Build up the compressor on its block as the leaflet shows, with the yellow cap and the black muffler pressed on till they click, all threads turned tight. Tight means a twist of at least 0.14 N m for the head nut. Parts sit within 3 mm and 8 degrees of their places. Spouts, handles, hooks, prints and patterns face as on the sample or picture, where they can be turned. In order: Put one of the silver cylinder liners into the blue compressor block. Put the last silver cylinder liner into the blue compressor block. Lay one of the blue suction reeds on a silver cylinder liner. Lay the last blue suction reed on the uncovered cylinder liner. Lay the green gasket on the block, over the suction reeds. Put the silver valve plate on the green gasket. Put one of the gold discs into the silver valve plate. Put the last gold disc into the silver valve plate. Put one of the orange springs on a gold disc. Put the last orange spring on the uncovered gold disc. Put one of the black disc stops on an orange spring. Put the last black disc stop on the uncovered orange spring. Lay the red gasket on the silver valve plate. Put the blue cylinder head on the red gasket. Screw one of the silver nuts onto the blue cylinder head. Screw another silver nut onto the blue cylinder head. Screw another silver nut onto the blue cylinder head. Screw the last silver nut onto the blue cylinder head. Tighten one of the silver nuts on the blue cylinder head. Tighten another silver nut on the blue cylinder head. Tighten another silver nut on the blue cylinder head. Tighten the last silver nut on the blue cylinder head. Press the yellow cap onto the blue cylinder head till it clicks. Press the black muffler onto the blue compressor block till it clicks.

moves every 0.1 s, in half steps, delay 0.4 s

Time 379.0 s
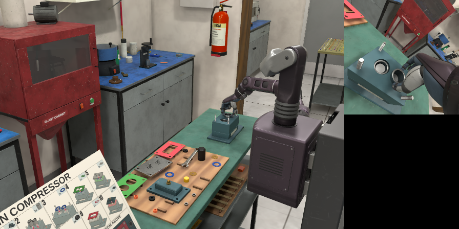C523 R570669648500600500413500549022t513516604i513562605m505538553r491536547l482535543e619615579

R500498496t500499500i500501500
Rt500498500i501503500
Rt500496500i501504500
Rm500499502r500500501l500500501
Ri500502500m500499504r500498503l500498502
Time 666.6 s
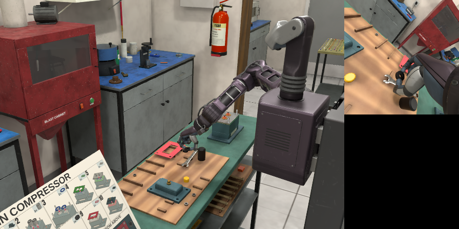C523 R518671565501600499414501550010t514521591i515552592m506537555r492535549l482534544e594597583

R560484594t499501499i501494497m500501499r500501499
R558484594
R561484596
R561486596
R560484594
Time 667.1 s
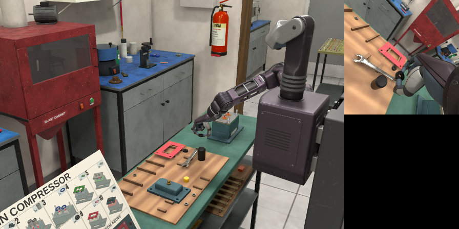C523 R534667589501600499414501550010t514521591i515552592m506537555r492535549l482534544e617597581

R560484594
R558484594
R558486592
R554492587
R547498575
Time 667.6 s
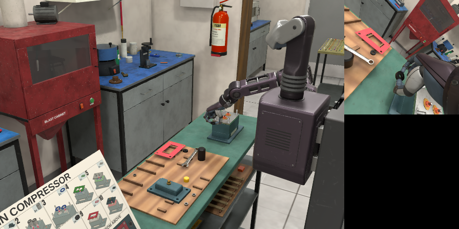C523 R549664613501600499414501550011t514521591i516552592m506538554r492536548l482534544e628598578

R532508552
R518512529
R507510510
hold
hold
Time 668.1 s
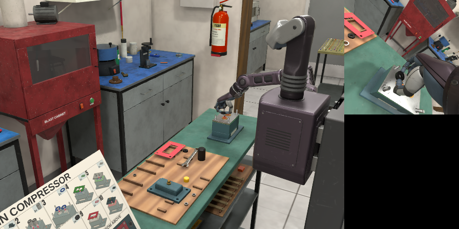C523 R563662635501600499414501550011t514521591i516552592m506538554r492536548l482534544e626599578

R500498496
hold
hold
hold
R498498494
hold
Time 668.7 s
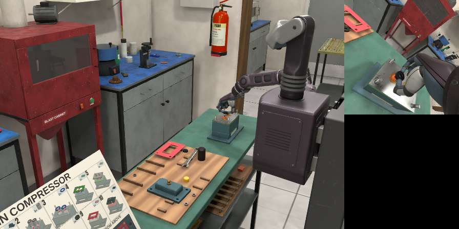C523 R564664638501600500414501550011t514521591i516552592m506538554r492536548l482534544e625600579

R498498496
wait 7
R500500498
R498504500
R496508500
R496510500
R498510500
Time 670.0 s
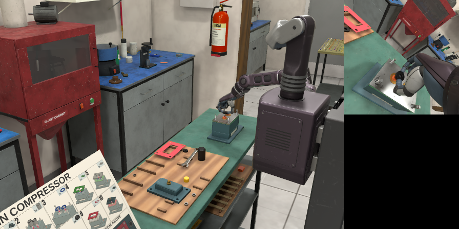C523 R564664637501600500414501550011t514521591i516552592m506538554r492536548l482534544e625600579

R498510500
R500510498
R500510496i500496498
Rt500501500i500499500
Rt500499500i500501500
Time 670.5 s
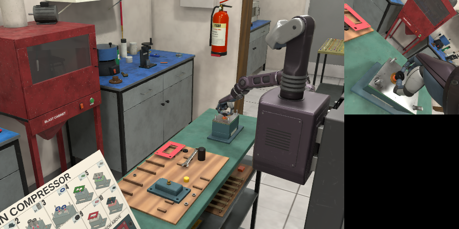C523 R563666638501600500414501550011t514521591i516552592m506538554r492536548l482534544e623600579

Rt499496500i500503500
Rt499495500i500504500
hold
Rt500501500i499505500m500499503r500500501l500500501
Rt501503500m500500505l500500503
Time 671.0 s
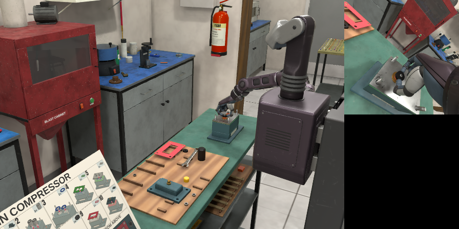C523 R563668638501600500414501550013t514519591i515554592m506538554r492536548l482534544e623601579

Rm500500505r500497504l500499503
Rm500500505r500498504l500500503
Rr500499502
Rr500500502l500500501
Rm500500501r500500502l500500501
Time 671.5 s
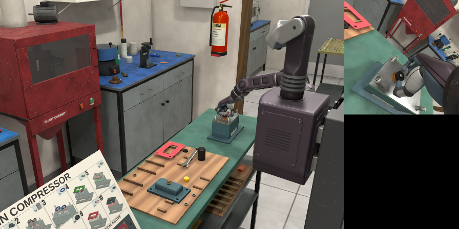C523 R563668638501600500414501550017t514519591i514559592m506537559r492535550l482534547e623601579

hold
R500490498r500500502l501499502
R500472498
R500456496
R500444496
R500446496
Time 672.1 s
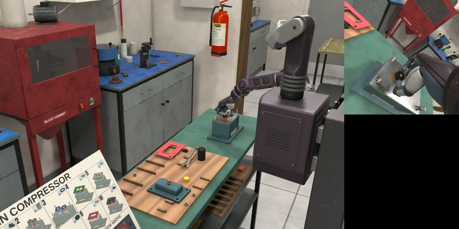C523 R563668638501600500414501550016t514519591i514560592m506537562r492534554l482534549e623601579

R500456498
R500474498
hold
hold
hold
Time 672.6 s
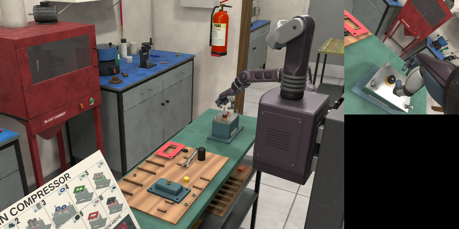C523 R564657638501600500414501550016t514519591i514560592m506537562r492533555l482533550e626599579

B500498500
B501491500
B502480500
B503469500
B503461500
B504454500
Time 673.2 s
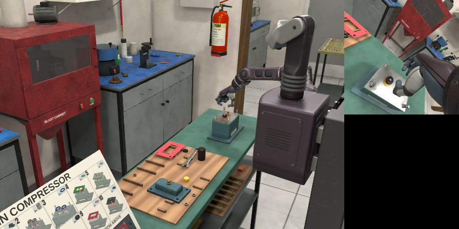C523 R564655638501600500414501550016t514519591i514560592m506537562r492533555l482533550e627598580

B505449500
B505446500
R498498498 B505445499
B505446499
B504449500
